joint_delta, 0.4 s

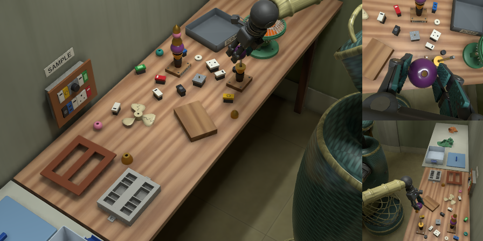R joints 147 62 39 132 85 70 80, 616 -321 230, 40 -11 -91, -27 -96 -1, 52. Torso joints 530. Camera -86 901 1396, 42 -53 -73, -80 -60 -3

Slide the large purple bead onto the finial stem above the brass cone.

R530533487483509528457493
